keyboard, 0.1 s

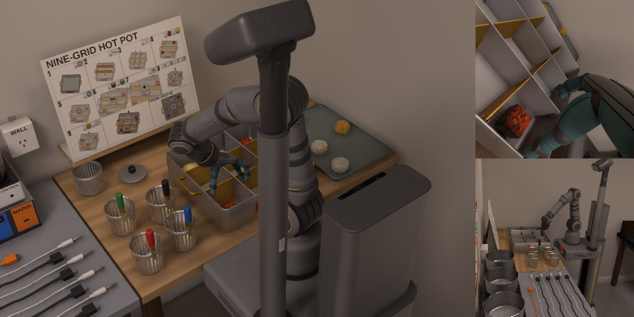R -57 994 1143, 10 99 -14, 81 0 59, 81, tips 12 -11 103, 20 88 105, 6 89 105. Base. Camera 1109, -2 62 78, 100 3 0

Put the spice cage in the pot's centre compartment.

> a4 r12 w1 thumb 0 4 0 index 0 -2 0 middle 0 -1 0
